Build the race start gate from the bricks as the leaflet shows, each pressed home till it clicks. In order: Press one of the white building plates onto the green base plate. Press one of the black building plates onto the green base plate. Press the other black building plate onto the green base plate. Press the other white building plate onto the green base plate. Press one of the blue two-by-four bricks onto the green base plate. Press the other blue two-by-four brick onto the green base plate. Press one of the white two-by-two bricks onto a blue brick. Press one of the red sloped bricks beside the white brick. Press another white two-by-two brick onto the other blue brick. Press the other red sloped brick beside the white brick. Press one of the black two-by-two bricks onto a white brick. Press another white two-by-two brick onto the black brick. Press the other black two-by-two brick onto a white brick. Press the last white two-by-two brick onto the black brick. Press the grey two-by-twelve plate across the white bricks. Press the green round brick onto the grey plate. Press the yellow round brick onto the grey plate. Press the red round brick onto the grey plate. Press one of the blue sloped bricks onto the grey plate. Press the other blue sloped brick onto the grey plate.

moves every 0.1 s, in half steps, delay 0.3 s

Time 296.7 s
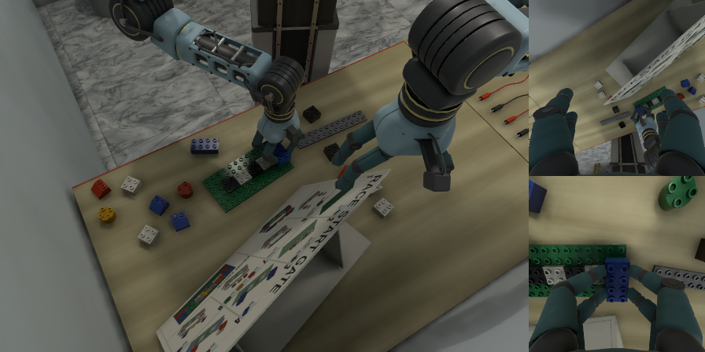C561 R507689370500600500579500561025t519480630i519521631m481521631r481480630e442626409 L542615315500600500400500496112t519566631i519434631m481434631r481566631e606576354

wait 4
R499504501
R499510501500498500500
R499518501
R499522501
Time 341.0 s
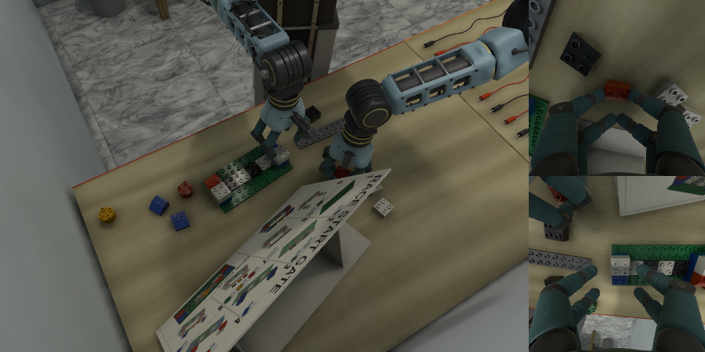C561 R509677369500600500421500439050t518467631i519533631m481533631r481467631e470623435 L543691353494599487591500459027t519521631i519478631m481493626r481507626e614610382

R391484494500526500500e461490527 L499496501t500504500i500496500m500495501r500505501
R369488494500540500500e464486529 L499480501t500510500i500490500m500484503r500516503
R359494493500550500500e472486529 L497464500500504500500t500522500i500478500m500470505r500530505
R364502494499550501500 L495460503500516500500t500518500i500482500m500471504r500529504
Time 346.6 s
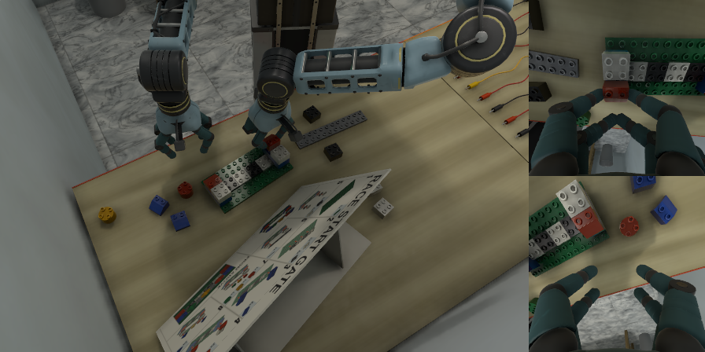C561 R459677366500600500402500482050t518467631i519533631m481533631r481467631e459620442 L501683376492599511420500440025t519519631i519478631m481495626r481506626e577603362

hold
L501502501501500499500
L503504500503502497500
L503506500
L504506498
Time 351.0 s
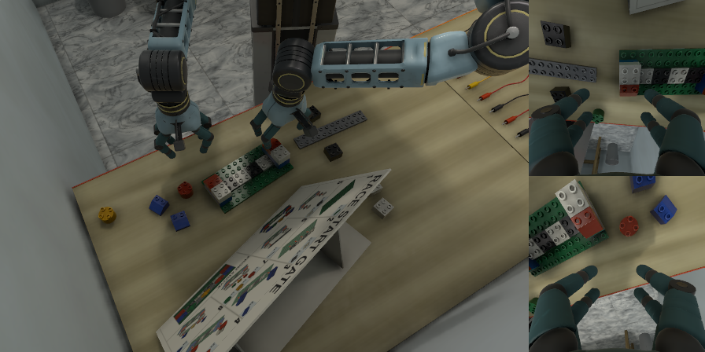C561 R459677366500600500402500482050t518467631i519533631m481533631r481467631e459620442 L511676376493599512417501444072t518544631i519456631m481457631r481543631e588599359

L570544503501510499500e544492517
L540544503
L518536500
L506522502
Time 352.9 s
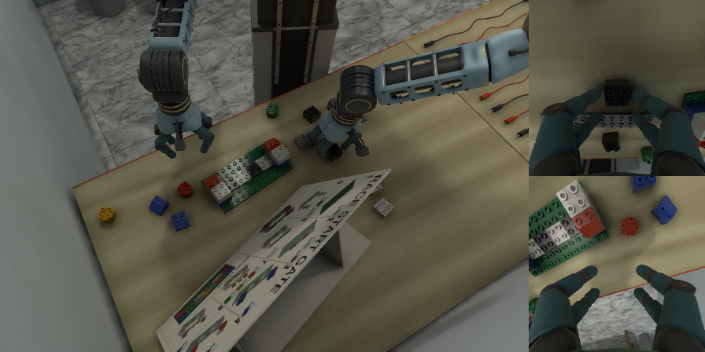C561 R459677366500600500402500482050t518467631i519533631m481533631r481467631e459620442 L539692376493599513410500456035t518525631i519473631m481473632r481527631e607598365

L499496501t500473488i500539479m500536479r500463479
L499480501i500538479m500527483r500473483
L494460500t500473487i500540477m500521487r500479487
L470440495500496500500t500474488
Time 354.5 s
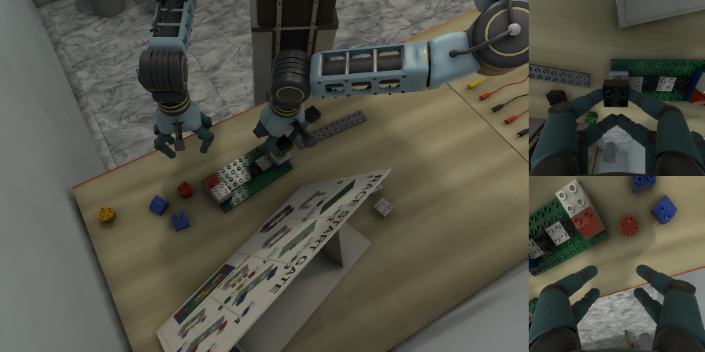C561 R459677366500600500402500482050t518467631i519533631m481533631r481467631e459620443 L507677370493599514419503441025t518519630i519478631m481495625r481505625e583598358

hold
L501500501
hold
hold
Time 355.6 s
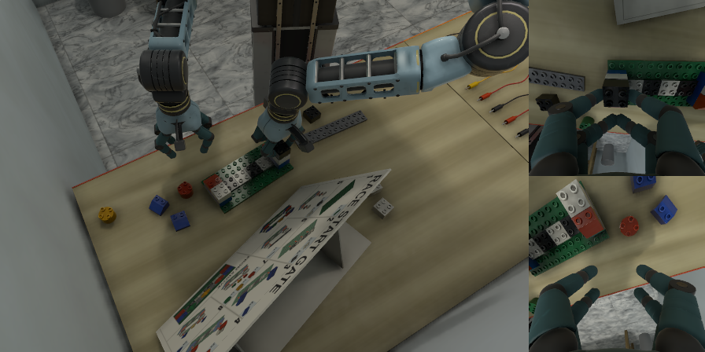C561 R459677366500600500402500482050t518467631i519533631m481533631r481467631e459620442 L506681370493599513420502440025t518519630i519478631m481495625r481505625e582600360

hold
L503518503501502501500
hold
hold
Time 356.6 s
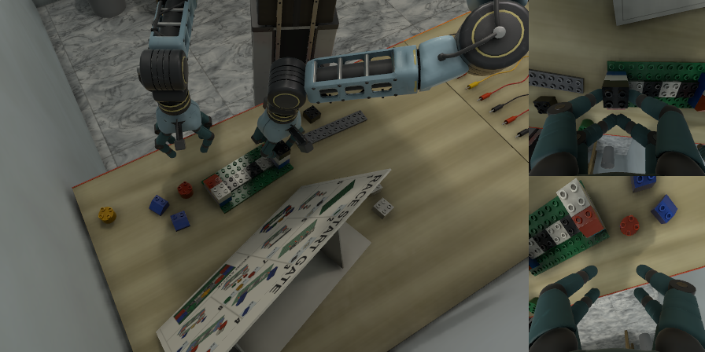C561 R459677366500600500402500482050t518467631i519533631m481533631r481467631e459620442 L506682369494599511419501441025t518519629i519478630m481495625r481505625e581600360

Lt500526501i500477500m500470505r500531505
Lt500520501i500482500m500470504r500531504
L501494501i500489500m500477503r500523503
L501478501t500502500
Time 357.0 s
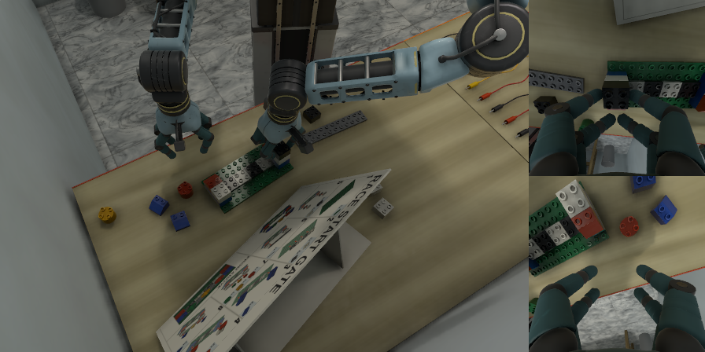C561 R459677366500600500402500482050t518467631i519533631m481533631r481467631e459620442 L506682370493599512419502441035t518525630i519473631m481489626r481511626e582601360

L508460499m500494500r500506500
L542458489500502500500m500497500
L579466477499506501500r500502500
L616484466499510501500
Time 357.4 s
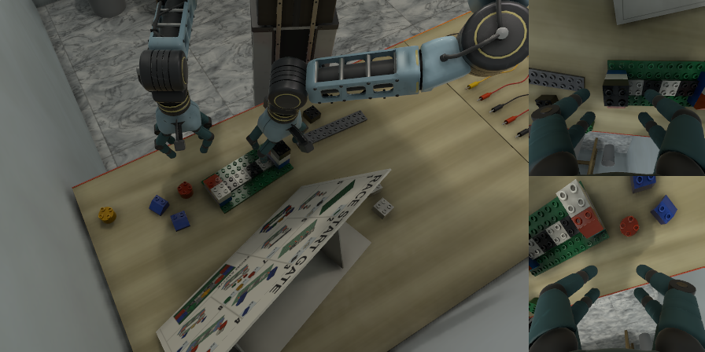C561 R459677366500600500402500482050t518467631i519533631m481533631r481467631e459620442 L506680370493599513419502441072t518544631i519456631m481459631r481541631e582600359

L634500461500512500500m500499500
L642514457500512500500
L639522457500512500500e604462528
L631528461500510500500e587466531
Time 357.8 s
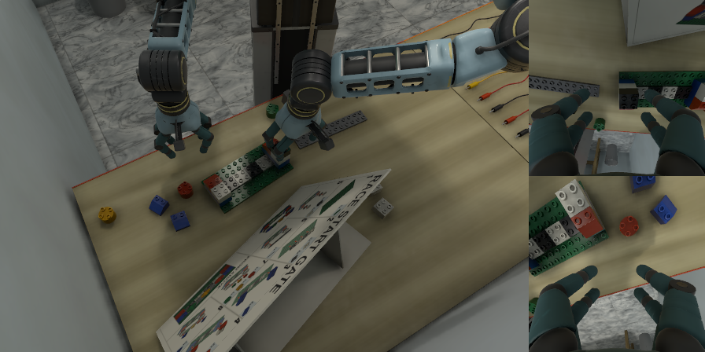C561 R459677366500600500402500482050t518467631i519533631m481533631r481467631e459620442 L518674366493599512418501443072t518544631i519456631m481457631r481544631e594595358

L617530464499510499500
L595534472499508499500
L574534480499506499500
L546532487
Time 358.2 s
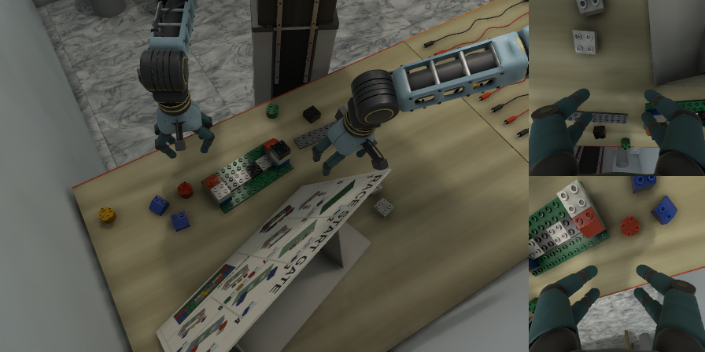C561 R459677366500600500402500482050t518467631i519533631m481533631r481467631e459620443 L543678358493599512414500450072t518544631i519456631m481456631r481544631e614588362

L524528494500502500500
L510520498
hold
hold
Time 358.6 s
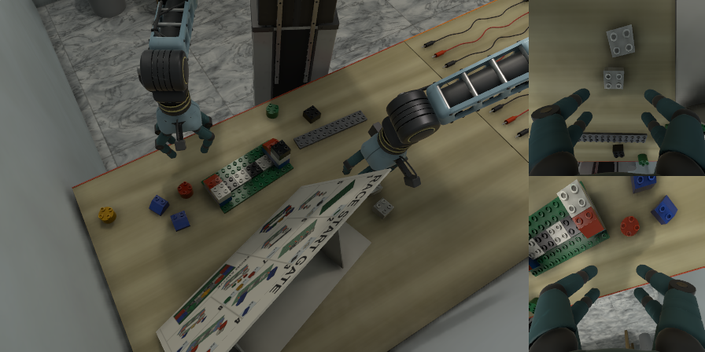C561 R459677366500600500402500482050t518467631i519533631m481533631r481467631e459620443 L557684353493599512412500453072t518544631i519456631m481456631r481544631e621587367

hold
hold
hold
hold
hold
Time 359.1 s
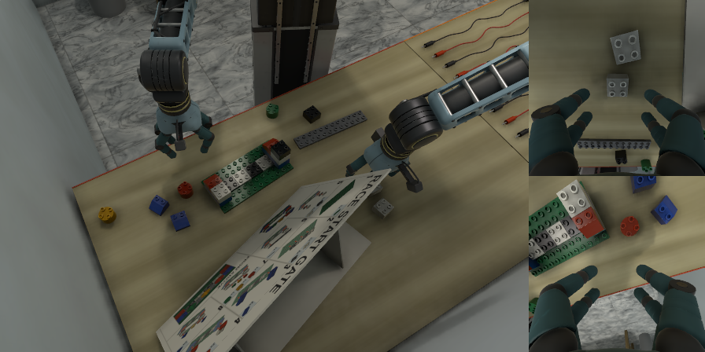C561 R459677366500600500402500482050t518467631i519533631m481533631r481467631e459620443 L558686353493599513411500453072t518544631i519456631m481456631r481544631e621588367

hold
L499498501
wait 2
L499518501t500488500i500512500m500512500r500488500
L499534501
L499536501t500488500i500512500m500511500r500488500
L497524503t500488500i500512500m500512500r500488500
L500512503t500488500i500512500m500512500r500488500
L500504503t500488500i500512500m500512500r500488500
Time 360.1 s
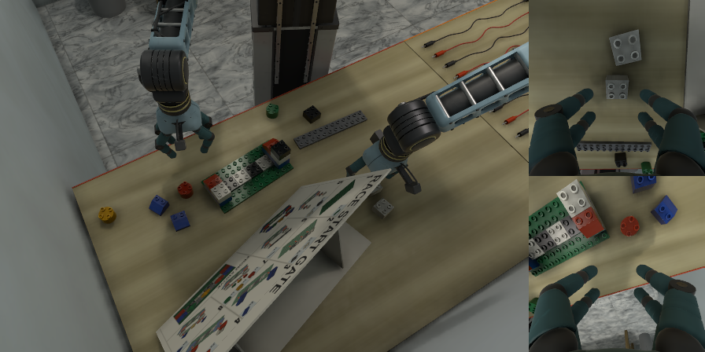C561 R459677366500600500402500482050t518467631i519533631m481533631r481467631e459620443 L558689353493599513412500453056t518535631i519464631m481464631r481537631e620589367

Lt500499500i500503500m500503500r500497500
Lt500492497i500513496m500513496r500487496
Lt500482493i500528488m500526488r500474488
L499496501t500473487i500539478m500537478r500463478
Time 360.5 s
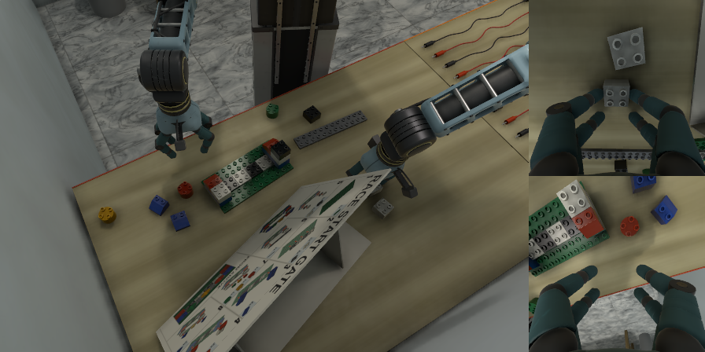C561 R459677366500600500402500482050t518467631i519533631m481533631r481467631e459620443 L558692353493599513411500454029t518522631i519476631m481477631r481523631e618591367

L495480503m500527483r500473483
L483462507t500473488i500540477m500521487r500479487
L454446516500496500500i500541477
L421438526501492499500
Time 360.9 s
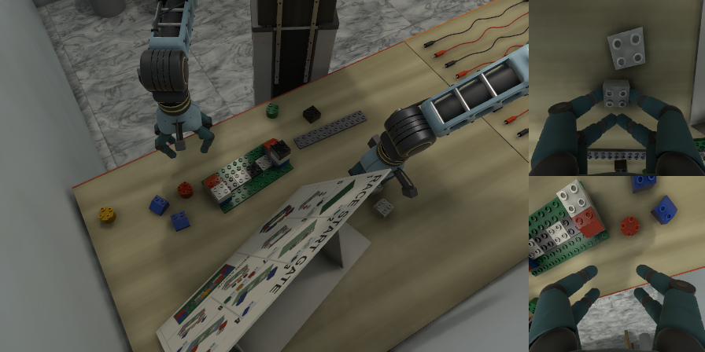C561 R459677366500600500402500482050t518467631i519533631m481533631r481467631e459620443 L558692353493599513411500453025t518520630i519478631m481495625r481505625e618591367

L390438537501490499500e445502462
L374442540501490499500
L367450542501490499500t501475489i500540478
L365456544503490500500
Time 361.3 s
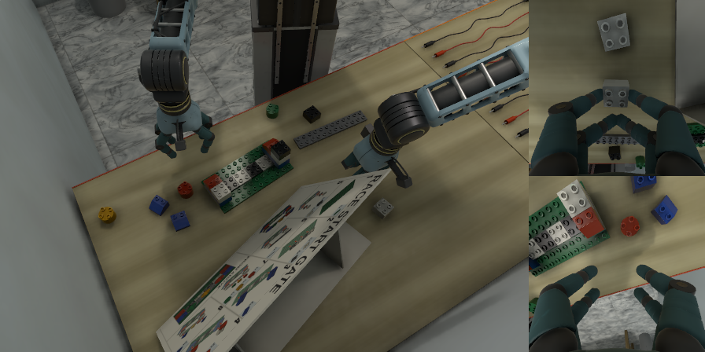C561 R459677366500600500402500482050t518467631i519533631m481533631r481467631e459620443 L551684355493599512413500452025t518519630i519478631m481495625r481505625e617589365

L374466543503490500500i500539479m500520488r500480488
L385474540501490501500
L404488533501492501500
L424498526501494501500
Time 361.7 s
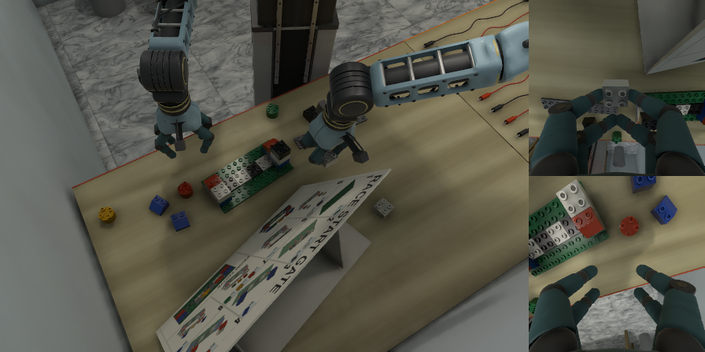C561 R459677366500600500402500482050t518467631i519533631m481533631r481467631e459620442 L528675362494599513416502446025t519519630i519478631m481495625r481505625e602592358

L453512517
L476518509499498501500t499476490m500519488r500481488
L493516505
Li500538480
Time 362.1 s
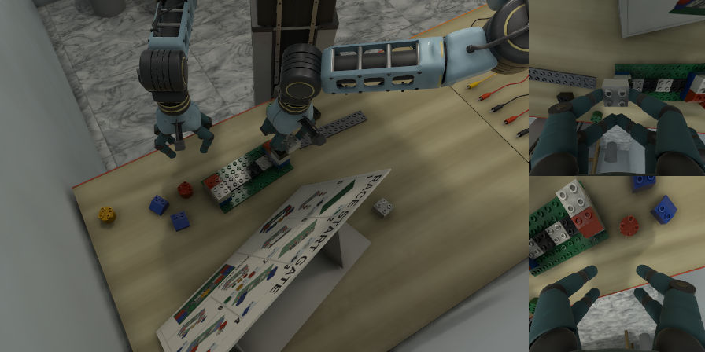C561 R459677366500600500402500482050t518467631i519533631m481533631r481467631e459620443 L509672368493599514419503442025t519519630i519478631m481495626r481505626e586596357

Lr500482488
Lt500477490m500518489r500482489
L501500501i500537481
hold
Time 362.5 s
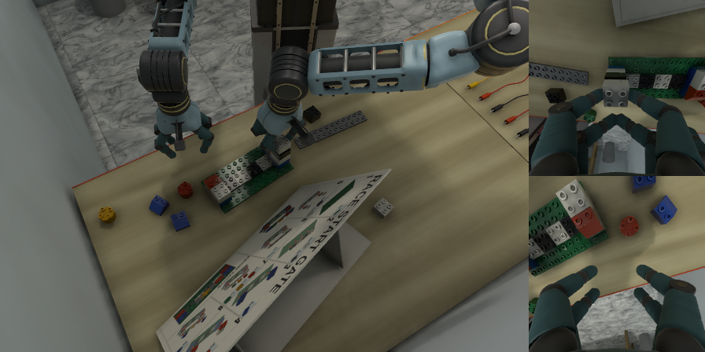C561 R459677366500600500402500482050t518467631i519533631m481533631r481467631e459620442 L506674369493599513419502441025t518519630i519478631m481495626r481505626e583597358

hold
hold
hold
L503500503
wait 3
L503508503499496499500
L504516504497494497500
L503520503497496497500
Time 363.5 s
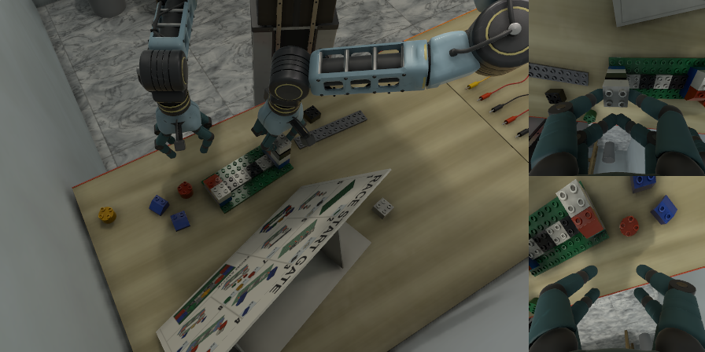C561 R459677366500600500402500482050t518467631i519533631m481533631r481467631e459620442 L506675369492599513419502441025t518519630i519478631m481495626r481505626e583598358

L501520501499500499500
L501522501
L501520501500502500500
L501520501t501476489i500538480m500519488r500482488
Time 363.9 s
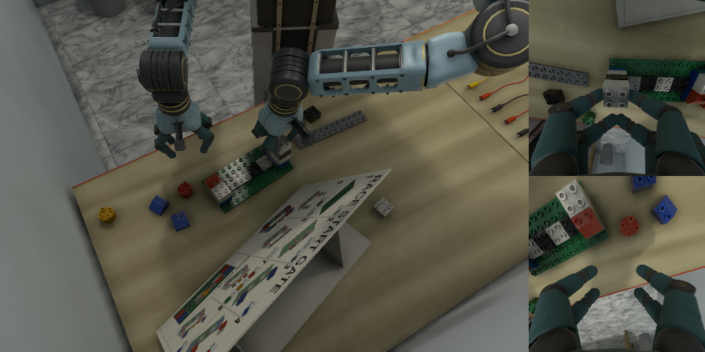C561 R459677366500600500402500482050t518467631i519533631m481533631r481467631e459620442 L507676369493599512421502439025t518519630i519478631m481495626r481505626e583598358

hold
Li500539479m500520487r500480487
hold
hold
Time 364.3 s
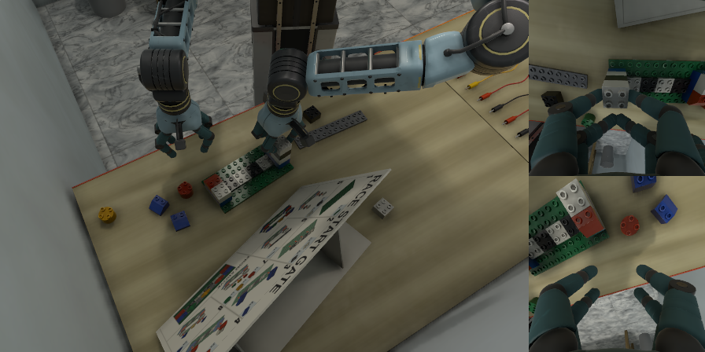C561 R459677366500600500402500482050t518467631i519533631m481533631r481467631e459620442 L506677369494599511420502440025t518518629i519478631m481495626r481505626e582598358

Rt500502500i500496500m500496499r500504500 L504512501t500487496i500522492m500511494r500489494
Rt500509499i500485498m500485497r500514498 L503508503t500500501i500500501m500499500r500501500
Rt500504500i500494499m500494499r500506499 L503504503t500502500i500498500m500498500r500502500
Rt500511498i500484496m500484496r500516496 L503500503t500504500i500496500m500496500r500504500
Rt500497501i500505501m500506501r500495501 L503494503t500511500i500490499m500484502r500516502
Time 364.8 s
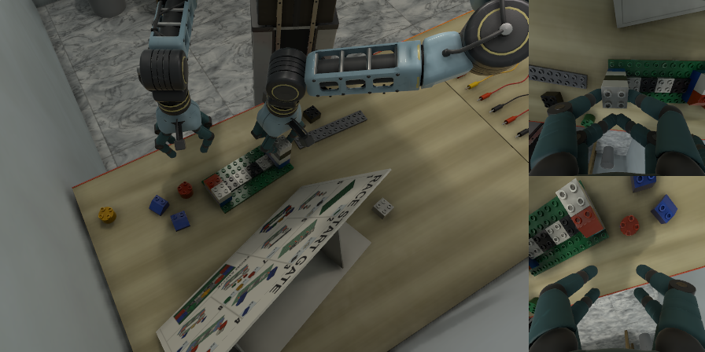C561 R459677366500600500402500482049t518467631i519533631m481532631r481468631e459620442 L506677369494599511420502440025t519518629i519477631m481495626r481505626e582598358

Ri500507502r500493502 Lt500515501i500488500m500479504r500521504
Lt500509501i500494500m500481504r500520504
Rm500505501 L501494501i500499500m500487503r500513503
L501476501m500492501r500508501
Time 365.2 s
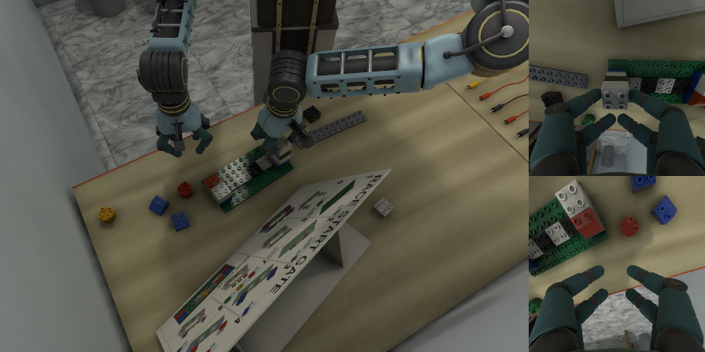C561 R459677366500600500402500482028t518476630i519520629m481520629r481480629e459620442 L506677369494599512420502440036t518524630i519472631m481489627r481511627e582599358

R504500504500498500500 L507454501500498500500
R522498511500496500500 L531440504497492497500
R547494523499490501500 L564442506496486496500
R580492539499470501500e498480530 L605464508493478493500
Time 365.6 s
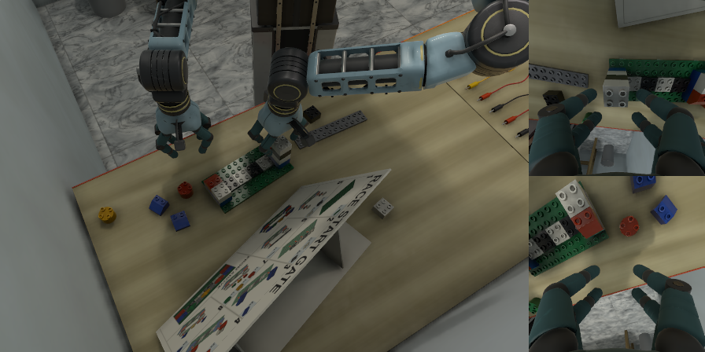C561 R459677366500600500402500482043t518470631i519529631m481529631r481471631e459620442 L507676370494599512420502440051t518533631i519466631m481470631r481530631e583598358

R609492551497448503500e485476532 L635490510491472492500
R628496560499424504500e470480524 L652512509491470492500
R633498561498408506500 L655526512492472491500
R626502560500398506500 L645536511494476492500e615474554
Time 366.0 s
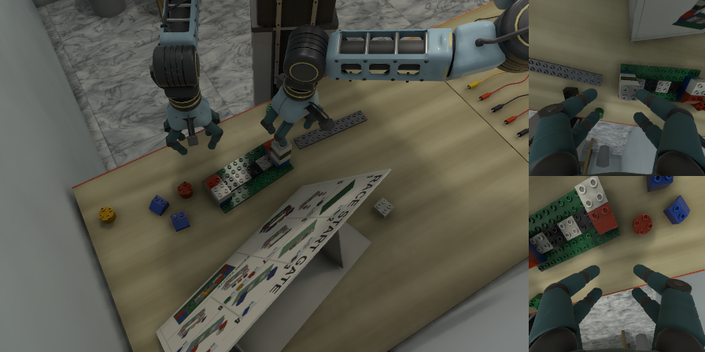C561 R466677369499600499403499475043t518470631i519530631m481530631r481471631e460618446 L516666370495599509425502434050t518533631i519466631m481467631r481533631e593593357

R617504558502394507500 L632540510494480492500
R608506553502392507500 L610538509496486496500
R602508550502392507500 L590532507497492497500
R596512548503394508500 L567526506
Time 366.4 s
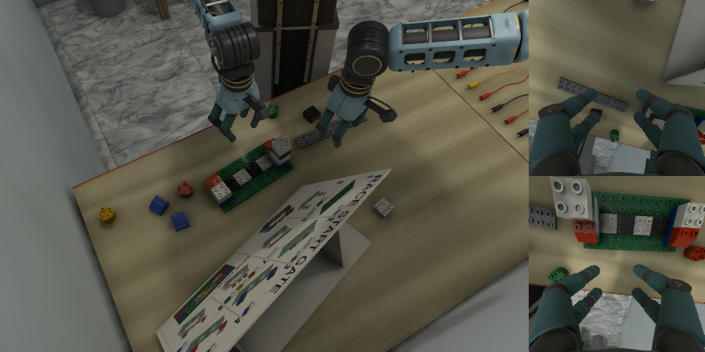C561 R489676379496600497429495430044t518470631i519530631m481530631r481471631e455616448 L543670371498600502437501422050t518533631i519466631m481467631r481533631e616589364

R591514545505396510500 L547518504500498497500
R585518540505400510500 L524510503
R575520537505408510500
R561524530506422508500
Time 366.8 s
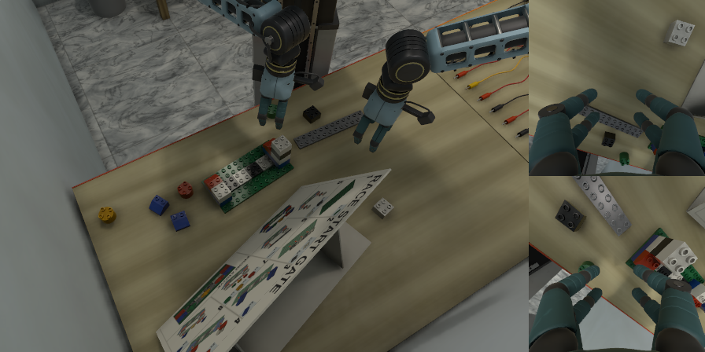C561 R508678388493600494488493401044t518470631i519530631m481530631r481470631e453620441 L560676372499600500442500418050t518533631i519466631m481467631r481533631e629586374

R548526524505438507500
R532530515504458504500
R516528509503476503500
R504520504
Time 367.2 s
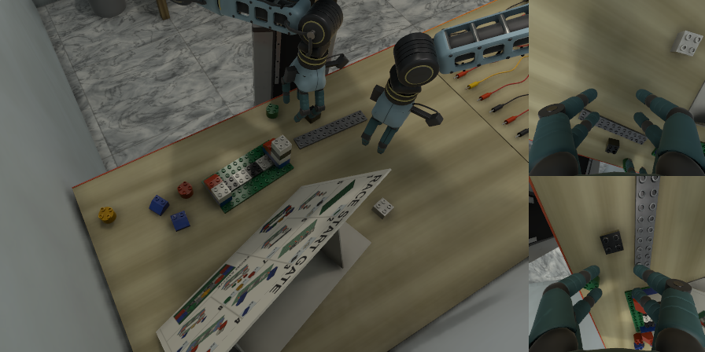C561 R522681395489599492544497410044t518470631i519530631m481530631r481470631e458625432 L564677372500600500443500418050t518533631i519466631m481467631r481533631e630585376

L497500500
hold
hold
hold
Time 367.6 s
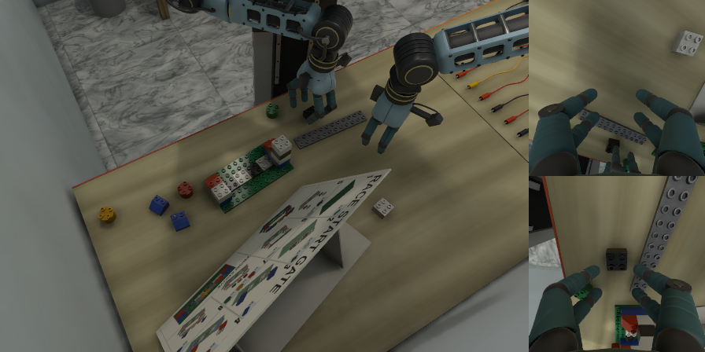C561 R526686397488599492560500420044t518470631i519530631m481530631r481470631e461626429 L564677372500600500443500418050t518533631i519466631m481467631r481533631e630585376

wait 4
L496498502
hold
hold
hold
R500514500 L499500501
